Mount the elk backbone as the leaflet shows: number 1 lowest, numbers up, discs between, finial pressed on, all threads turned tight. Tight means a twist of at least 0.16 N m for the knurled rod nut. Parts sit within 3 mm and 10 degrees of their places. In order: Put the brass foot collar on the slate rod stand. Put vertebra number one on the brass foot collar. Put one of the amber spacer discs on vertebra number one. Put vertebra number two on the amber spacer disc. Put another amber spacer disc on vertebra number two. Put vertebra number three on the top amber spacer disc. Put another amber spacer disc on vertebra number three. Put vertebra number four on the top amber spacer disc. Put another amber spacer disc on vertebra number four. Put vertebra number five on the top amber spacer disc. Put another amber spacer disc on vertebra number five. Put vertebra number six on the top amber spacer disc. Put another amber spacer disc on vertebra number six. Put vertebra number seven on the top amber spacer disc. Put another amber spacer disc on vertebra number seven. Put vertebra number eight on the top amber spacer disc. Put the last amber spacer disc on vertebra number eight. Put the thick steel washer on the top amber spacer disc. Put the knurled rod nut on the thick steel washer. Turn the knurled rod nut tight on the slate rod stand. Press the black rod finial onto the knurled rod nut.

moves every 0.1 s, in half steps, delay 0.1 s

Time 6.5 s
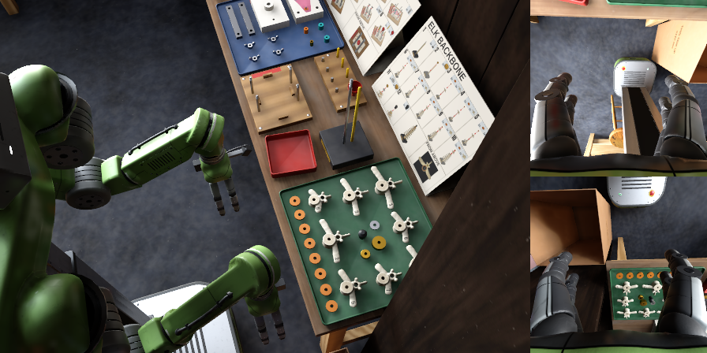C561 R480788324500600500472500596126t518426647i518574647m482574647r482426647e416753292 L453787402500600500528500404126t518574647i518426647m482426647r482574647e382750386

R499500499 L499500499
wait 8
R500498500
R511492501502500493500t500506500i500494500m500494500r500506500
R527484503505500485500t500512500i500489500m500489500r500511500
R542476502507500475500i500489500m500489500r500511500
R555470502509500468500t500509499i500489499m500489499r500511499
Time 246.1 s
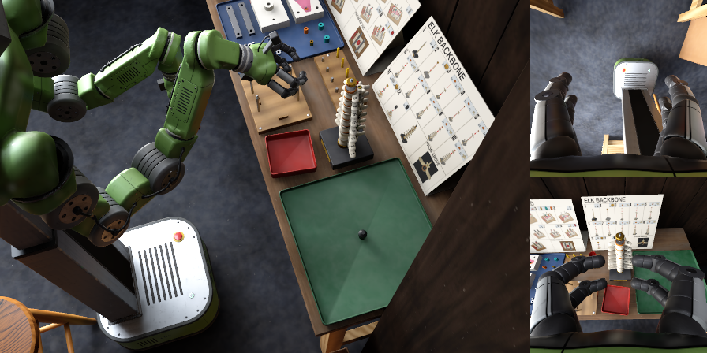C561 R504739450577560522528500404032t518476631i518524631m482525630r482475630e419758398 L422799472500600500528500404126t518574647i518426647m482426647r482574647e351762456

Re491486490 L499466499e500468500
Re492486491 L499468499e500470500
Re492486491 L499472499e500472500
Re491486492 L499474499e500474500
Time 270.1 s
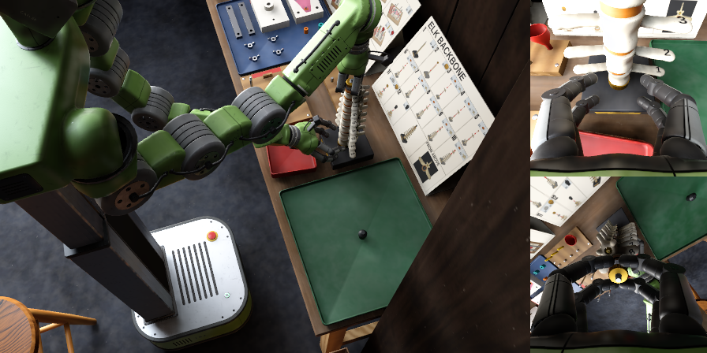C561 R537765458500600500464500407004t518488630i518508631m482507631r482493631e481728412 L529828456578559522527500404060t518538647i518462647m482462647r482538646e406777455

R503502500501608501500t500509495i500488492m500489492r500512492
R503500500501610501500t500508496m500489493e500502500 Lr500513502e503500500
R501500499500610500500i500491494m500488493r500511493 Lm500499501
R503500500500608500500 Lm500499501
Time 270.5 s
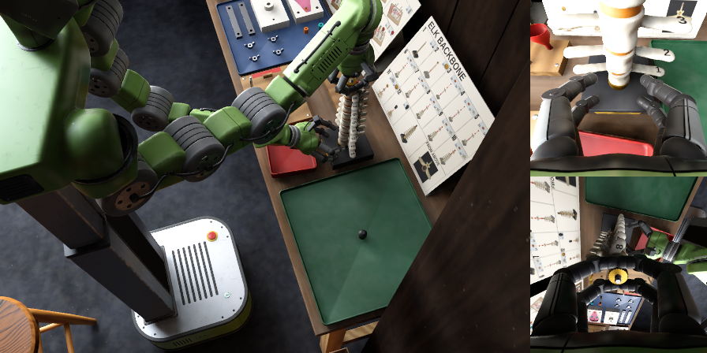C561 R537766458500600500407500463000t518494628i518503628m482506629r482495629e481728412 L529828456578559522527500404060t518538647i518462647m482462647r482538647e406777455

R503500500500608500500t500506497
R501500499500610500500
R501500499500610500500i500491494r500512493
R501500499500608500500 Lr500514501
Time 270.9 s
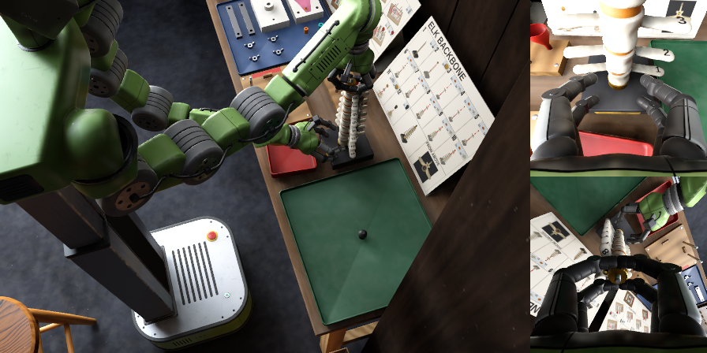C561 R537765458500600500415500552000t519494629i518504629m482506629r482495630e481727412 L529828456578559522527500404060t518538647i518462647m482462647r482538647e406777455

R501500499500608500500
R503500497500608500500
R501500499501608501500i500490494m500488493
R501500499501610501500t500507496
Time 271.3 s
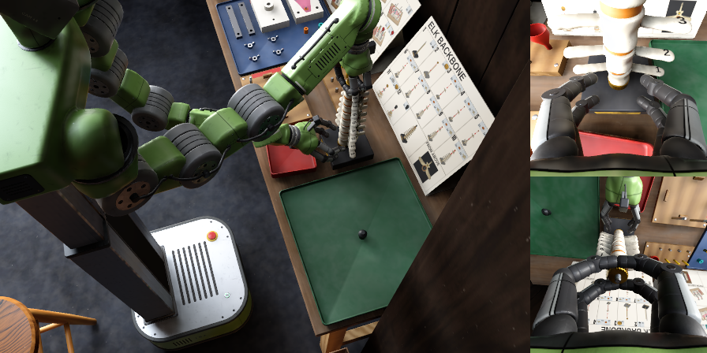C561 R537765458500600500470500595000t519494629i518504629m482505630r482496630e480725411 L529828456578559522527500404060t518538647i518462647m482462647r482538647e406777455

R501500499500610500500 Lr500514500
R500502497500608500500
R501500499501608499500
R501500499500608500500
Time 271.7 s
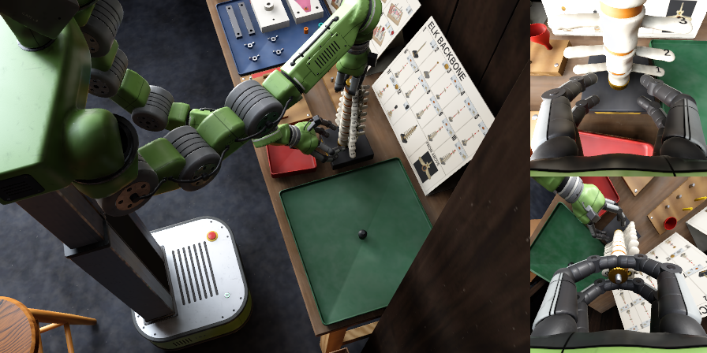C561 R537765458500600500550500586000t519494629i518504629m482505630r482495630e480721411 L529828456578559522527500404060t518538647i518462647m482462646r482538647e406777455

R500500497500608500500 Lm500499501
R501500499500610500500
R501500499500610500500
R501500499501608499500
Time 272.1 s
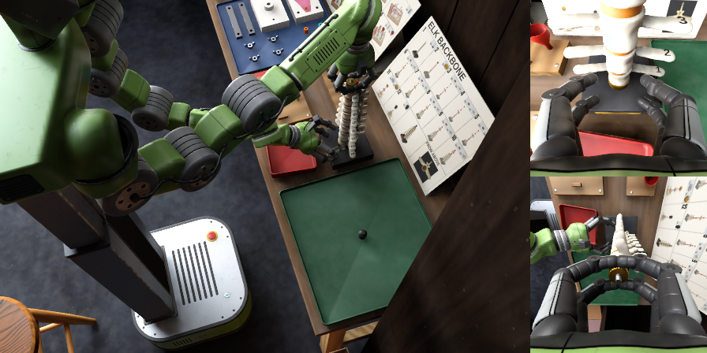C561 R537765458500600499598500521000t519494629i518504629m482505630r482495630e479716410 L529828456578559522527500404060t518538647i518462647m482462646r482538646e406777455

R501500499501608499500
R501500499500610500500
R501500499500610500500 Lr500513501
R500500500500608500500
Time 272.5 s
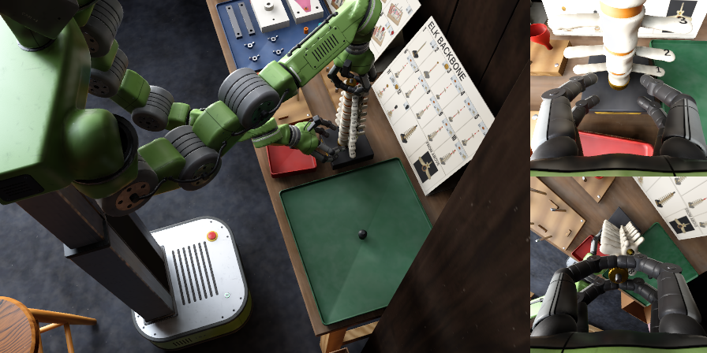C561 R537765458500600500575500434000t519494629i518504629m482505630r482495630e478708409 L529828456578559522527500404060t518538647i518462647m482462646r482538646e406777455

R501500499501608499500
R501500499501592499500t500506496i500490494m500489493r500511493
R501500499500550500500t500501498i500497497m500496496r500504496
Rt500494500i500506500m500505499r500494499
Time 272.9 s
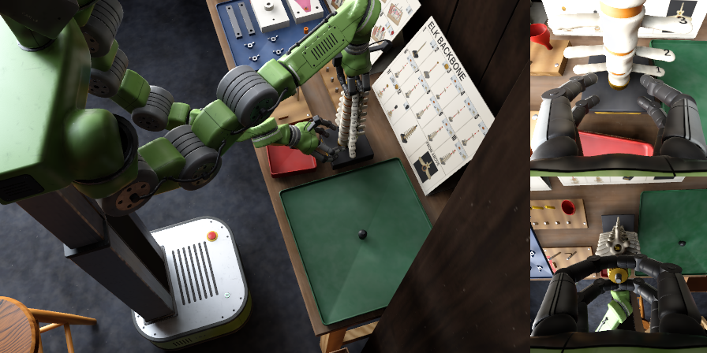C561 R537765458500600500522500402000t519493630i518504629m482506630r482495630e478707409 L529828456578559522527500404060t518538647i518462647m482462646r482538646e406777455

Rt500491501i500511501m500510500r500490500
Ri500511502
Ri500510501m500507501r500493501
Ri500504500m500503501
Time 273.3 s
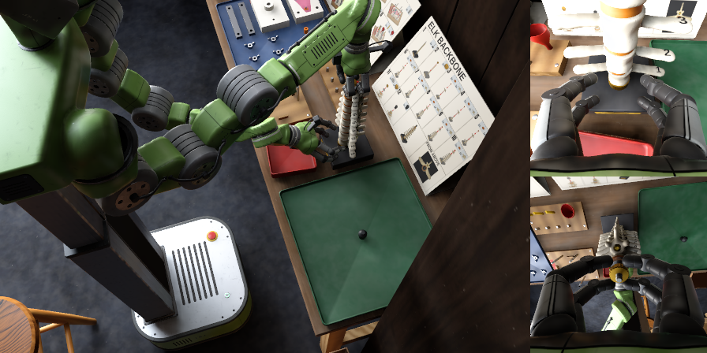C561 R537765458500600500522500402012t519485630i518514630m482514630r482486630e478707409 L529828456578559522527500404060t518538647i518462647m482462646r482538646e406777455

Ri500501500
hold
hold
R501502499500452500500i500499500e501526501 Le503500500
R501502499500402500500 Lm500499502
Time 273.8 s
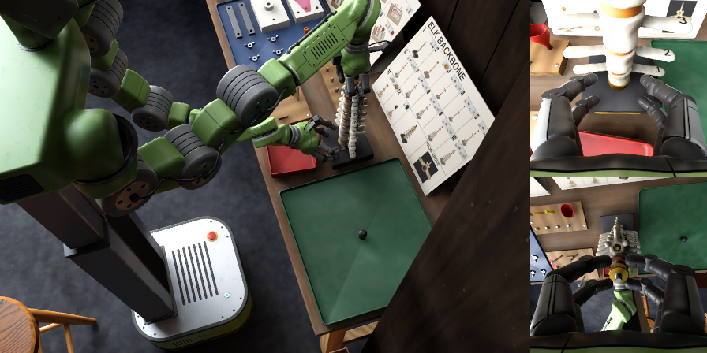C561 R537765458501600500536500407016t519484631i518516631m482516630r482484630e478709409 L529828456578559522527500404060t518538647i518462647m482462646r482538646e406776455

R503502497500386500500
R504502499499386501500e505526503 Le503500500
R504502499499386501500 Lr500512501
R504500499500384500500
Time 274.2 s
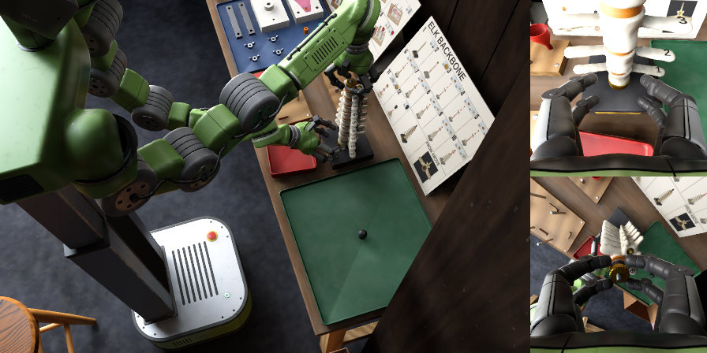C561 R537765458500600500590499457015t519484631i518516630m482516630r482484630e478714410 L529828456578559522528500404060t518538647i518462647m482462647r482539647e406776455

R503502497500384500500
R501504499500386503500 Lm500498501
R501502499499386501500e505522503 Le501500501
R504500499500384500500
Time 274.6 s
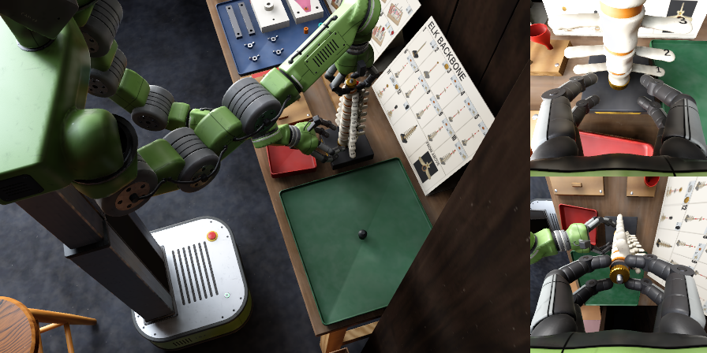C561 R537765458500600500591500542015t519484631i518515630m482516630r482484630e479718410 L529828456578559522528500404060t518538647i518462647m482462647r482539647e406776454

R504502499500384500500 Lr500511501
R503502497500386500500
R501502499499386501500
R501502499499386501500e505516506 Le503500500
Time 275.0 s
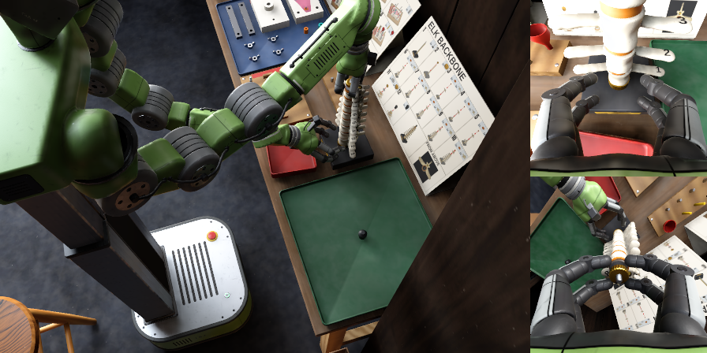C561 R537765458500600500515500599015t519484631i518515630m482516630r482484630e480723411 L529828456578559522527500404060t518538647i518462647m482462647r482539647e406776454

R503502500500386500500
R504502499500386500500
R503500497500386500500
R503502497500384500500
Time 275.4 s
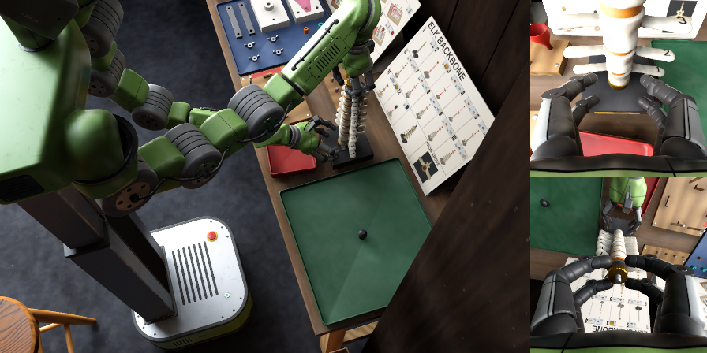C561 R537765458501600500443500582015t519484631i518515630m482516630r482484630e480726411 L529828456578559522527500404060t518538647i518462647m482462647r482539647e407775454

R503502500499384501500
R503502500499386501500 Lr500511501
R503500500500386500500
R503502497500386500500t500503500i500497500m500497500r500503500
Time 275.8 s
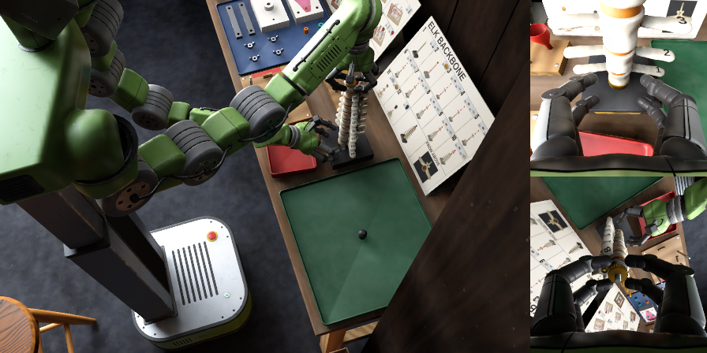C561 R537766458500600500400500508015t519484631i518515630m482516630r482484630e481727412 L529828456578559522527500404060t518538647i518462647m482462647r482538647e407775454

R503502497500384500500t500505500i500495500m500495500r500505500e500502500 Lr500510501e499514501
R501502499500384500500
R501502499500386500500t500504500i500495500m500495500r500505500
R503500500500394500500t500503500i500495500m500495500r500505500
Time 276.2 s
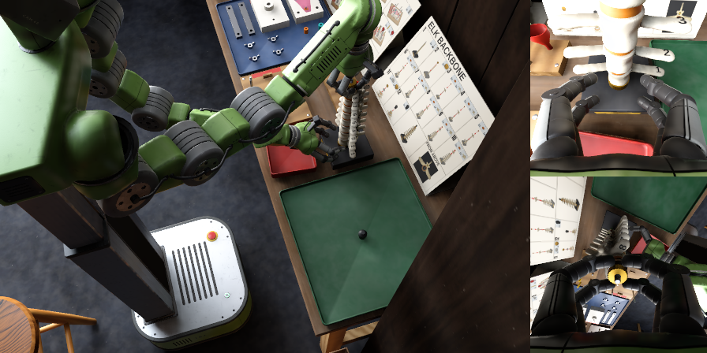C561 R537766458500600500430500428006t519489630i518511630m482511630r482488630e481728412 L529828456578559522527500404060t518538647i518462647m482462647r482538647e406777455

R503502497500434500500t500503500i500495500m500495500r500505500 Lm500499501
R503502500500484500500t500498500i500495500m500495500r500505500
R503502500500542500500t500500499i500499499m500499499r500501499
R501500499500588500500t500502498i500496497m500497497r500504497
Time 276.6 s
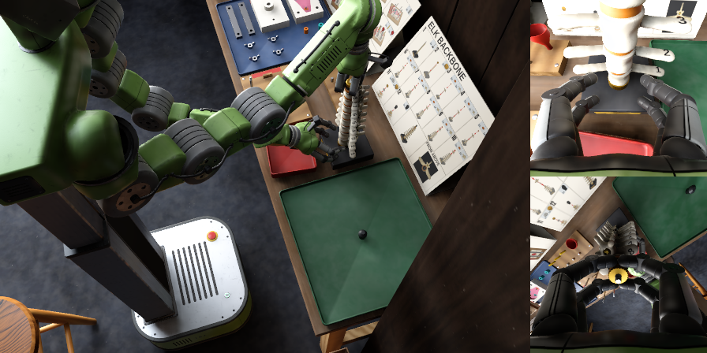C561 R537766458500600500458500409001t519490631i518507631m482507631r482493631e481728412 L529828456578559522527500404060t518538647i518462647m482462647r482538647e406777455

R501502499501606501500t500507497i500492495m500492495r500508495
R503502500501608501500t500508496i500490494m500489494r500511494
R503500500500608500500t500507496i500490494m500489494r500511494
R501500499500610500500t500507496i500490494m500488493 Lr500510501
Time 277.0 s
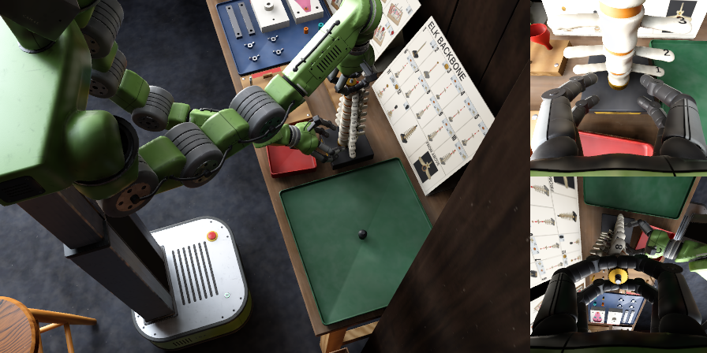C561 R537766458500600500406500466000t519493629i518505629m482506630r482494630e481727412 L529828456578559522527500404060t518538647i518462647m482462647r482538647e406777455

R501500499500610500500r500511493
R503500500500608500500
R501502499500608500500i500490494
R501500499500608500500
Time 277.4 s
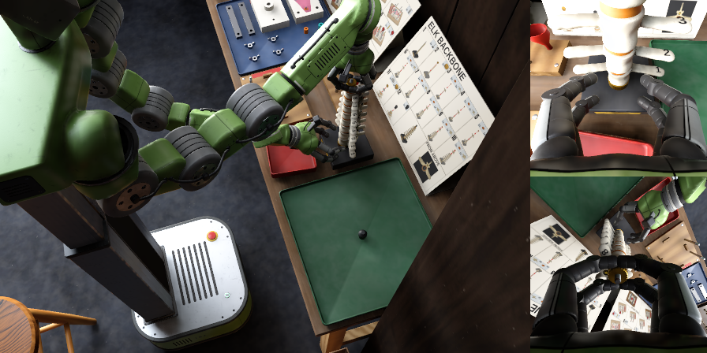C561 R537766458500600500411500546000t519493629i518504629m482506630r482494630e480724411 L529828456578559522527500404060t518538647i518462647m482462647r482538647e406777455

R503500497500608500500
R503502497501608501500
R503502497501610501500
R501500499500610500500 Lr500509501
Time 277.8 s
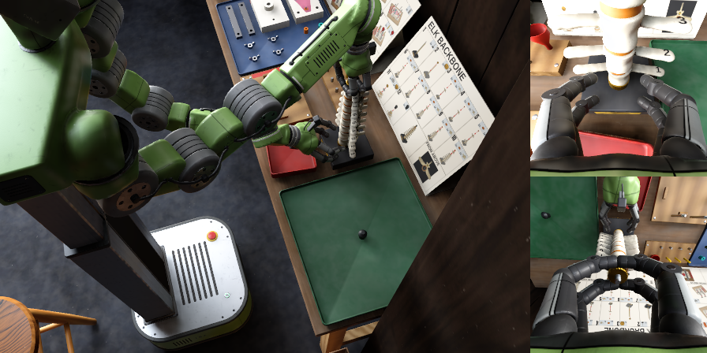C561 R537766458500600500474500597000t519493629i518504629m482506630r482494630e479720410 L529828456578559522527500404060t518538647i518462647m482462646r482538647e406777455

R501500499500608500500
R500500497500608500500
R500500497500610500500
R501500499500608500500 Lm500500501
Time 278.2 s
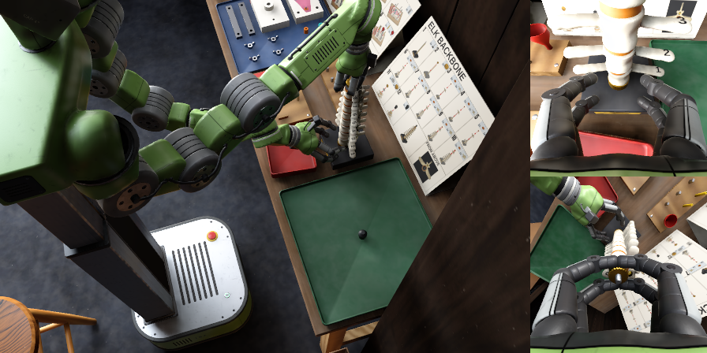C561 R537766458500600500563500578000t519493629i518504629m482506630r482494630e478712410 L529828456578559522527500404060t518538647i518462647m482462646r482538647e406777455

R501500499501608499500
R501500499501608499500
R501500499501610501500
R501500499501610501500
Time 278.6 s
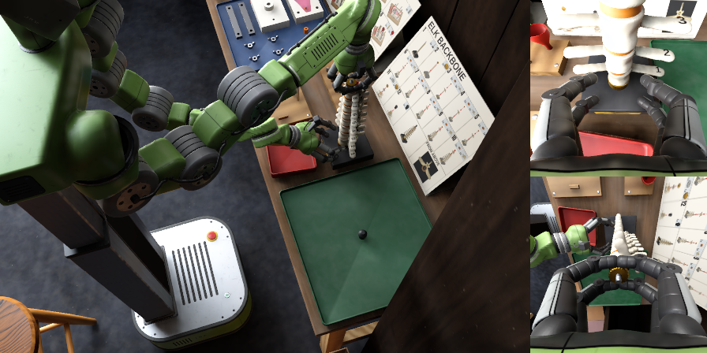C561 R537766458500600500599500517000t519493629i518504629m482506630r482494630e478708409 L529828456578559522527500404060t518538647i518462647m482462646r482538647e406777455

R501500499500608500500
R501500499500608500500
R500500500501608499500
R501500499501608499500
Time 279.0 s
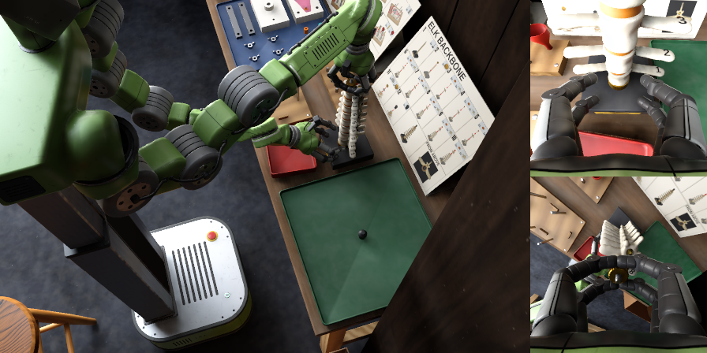C561 R537766458500600500579500439000t519493629i518504629m482506630r482494630e478707409 L529828456578559522527500404060t518538647i518462647m482462646r482538647e406777455

R501500499500610500500
R501500499500602500500m500488493 Lr500509501
R500500500500562500500t500503498i500495497m500493496r500506496
R500500500500522500500t500496500i500504500m500502499r500497499
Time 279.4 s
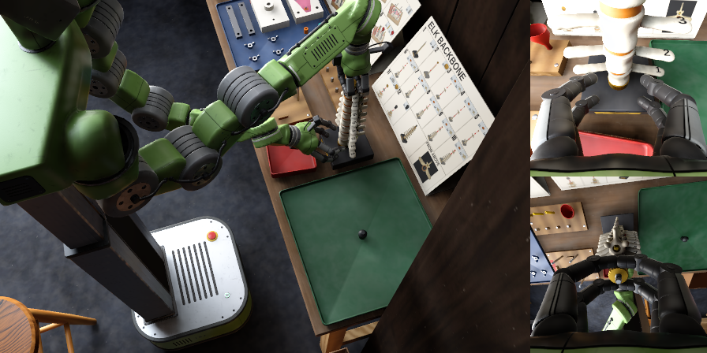C561 R537766458500600500513500401000t519493629i518504629m482506630r482494630e478708409 L529828456578559522527500404060t518538647i518462647m482462646r482538647e406777455

Rt500492502i500510502m500509501r500491501
Rt500492502i500511501r500491501
Rt500494501i500511501m500508501 Lm500501501
hold
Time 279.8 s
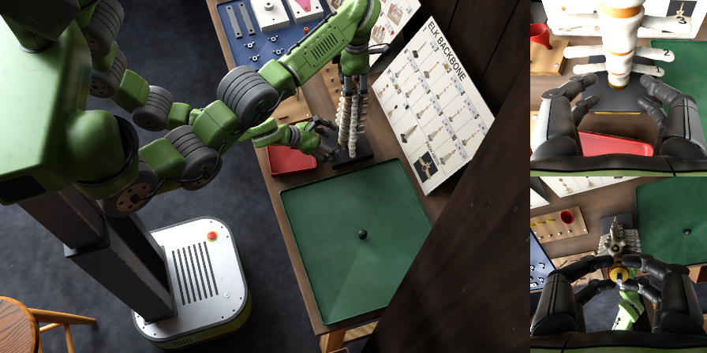C561 R537766458500600500511500401011t519486631i518513630m482513630r482487630e478708409 L529828456578559522527500404060t518538647i518462647m482462646r482538647e406777455

Ri500502500
Ri500499500r500499500
hold
Lr500508501
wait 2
R504502499500452500500e503526500 Le503500500
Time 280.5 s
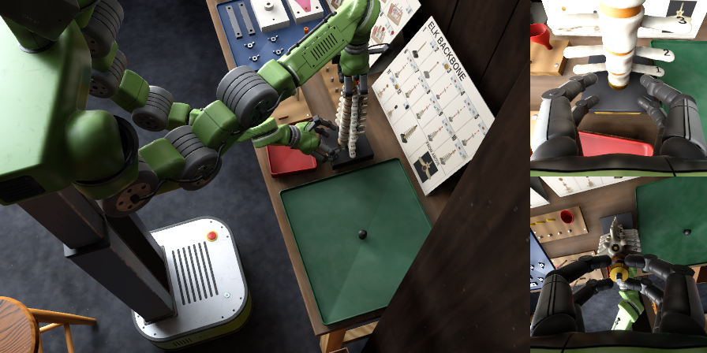C561 R537766458501600500511500401015t519484631i518516630m482516630r482485631e478708409 L529828456578559522527500404060t518538647i518462647m482462646r482538647e406777455

R504502499500402500500
R503502497499384501500
R501502499499384501500e504526502 Le503500500
R501502499500384500500
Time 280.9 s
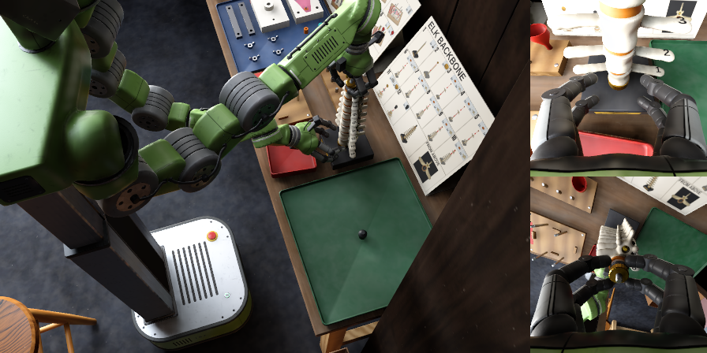C561 R537766458500600500580500439015t519484631i518516630m482516630r482485631e478714410 L529828456578559522527500404060t518538647i518462647m482462646r482538647e406776455

R501502499500384500500
R504502499500386500500
R504502499499384501500e505522503 Lm500502501e503500500
R503502497499384501500e504512504 Le500508500
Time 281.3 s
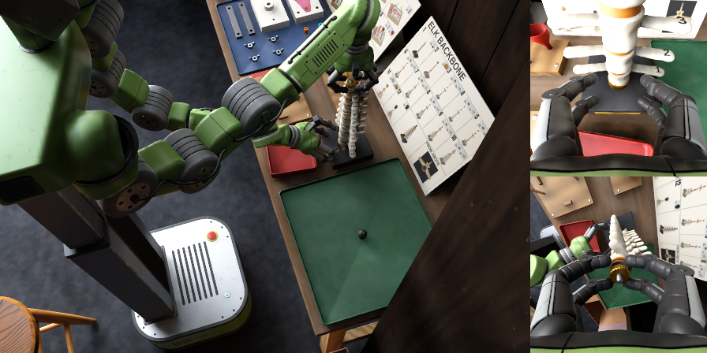C561 R537766458501600500599499512015t519484631i518516630m482516630r482485631e479718410 L529828456578559522527500404060t518538647i518462647m482462646r482538647e406776455

R501500499500384500500
R501502499501386501500
R504502499499386501500
R504502499500384500500
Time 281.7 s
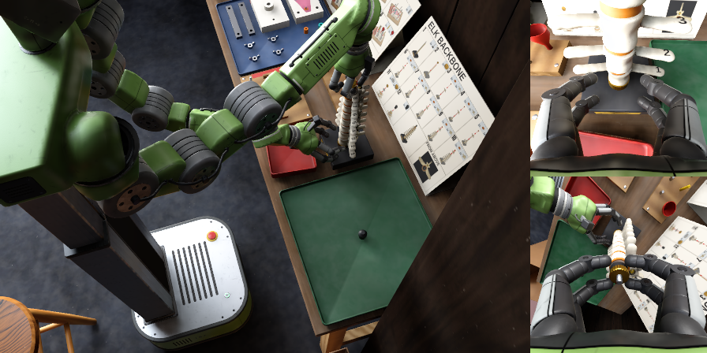C561 R537766458500600500554500584015t519484631i518516630m482516630r482484631e479721410 L529828456578559522527500404060t518538647i518462647m482462646r482538647e406777455

R501502499500384500500
R501502499500384500500
R503500500500384500500
R503500500499384501500
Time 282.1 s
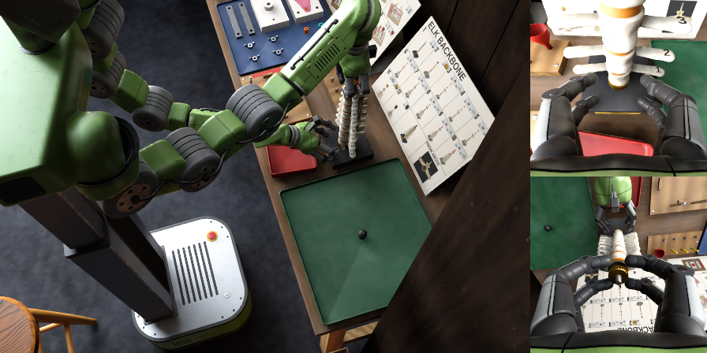C561 R537766458500600500469500595015t519484631i518516630m482516630r482484631e480724411 L529828456578559522527500404060t518538647i518462647m482462646r482538647e406777455

R503502497497384500500 Lr500507501
R501502499500384500500
R501502499500384500500
R503502497500384500500
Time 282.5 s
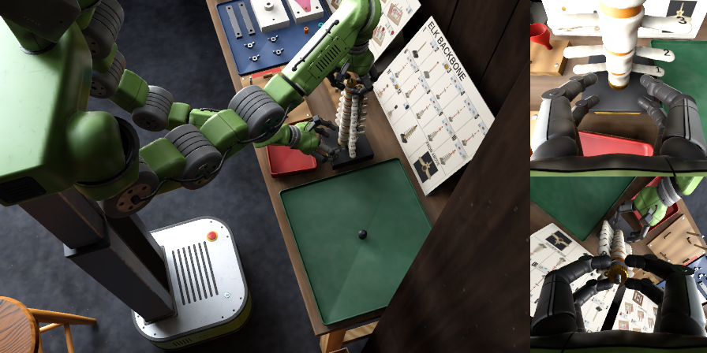C561 R537766458500600500407500536015t519484631i518516630m482516630r482484631e481726412 L529828456578559522527500404060t518538647i518462647m482462646r482538647e406777455

R503502497500386500500t500503500i500498500m500497500r500503500 Lm500502502
R503500500500386500500t500505500i500495500m500495500r500505500
R503502500500384500500t500505500r500505500
R503502500500384500500t500504500i500495500m500495500r500505500 Lm500502501
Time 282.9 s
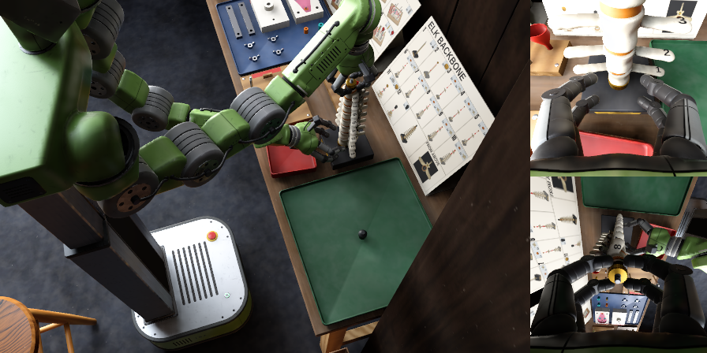C561 R537766458500600500413500451009t519487631i518513630m482513631r482487631e481728412 L529828456578559522528500404060t518538647i518462647m482462647r482539647e406777455

R504502499500392500500t500503500i500495500m500495500r500505500
R503502497500434500500t500503500i500495500m500495500r500505500
R501500499500484500500t500504500i500495500m500495500r500505500
R501502499500540500500t500504500i500501500m500496500
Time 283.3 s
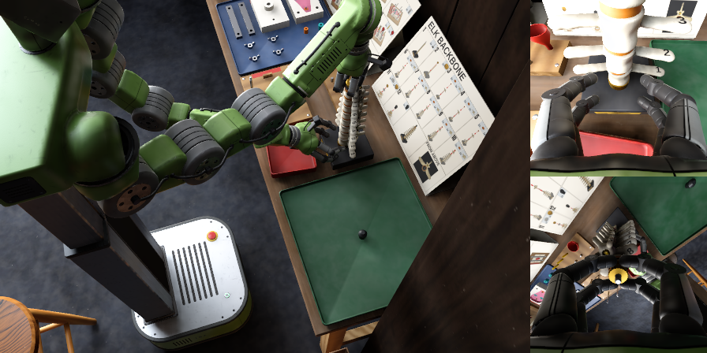C561 R537766458500600500457500410001t519491631i518508631m482508631r482493631e481729412 L529828456578559522528500404060t518538647i518462647m482462647r482539647e406777454

R503502500500582500500t500504500 Lr500506501
R503502500500598500500t500502498i500495497m500495497r500505497
R501502499500600500500t500505495i500488494m500490493r500511493
R501500499500602500500t500507494i500484492m500486491r500514491
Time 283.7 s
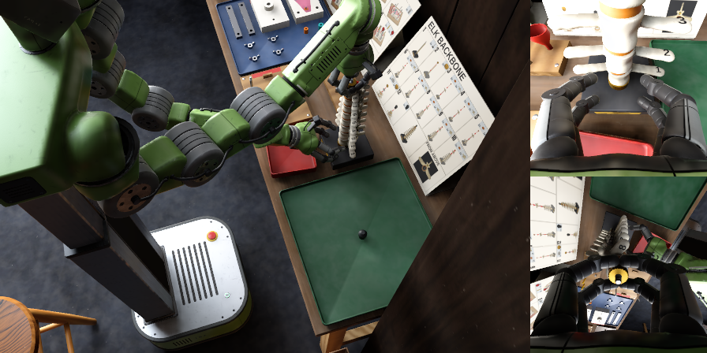C561 R537766458500600500409500458000t519494630i518506630m482506631r482494631e481728412 L529828456578559522527500404060t518538647i518462647m482462647r482538647e406777455

R501500499500602500500i500487493
R503500500501600501500 Lm500502500
R504500499501600501500
R503500497500602500500
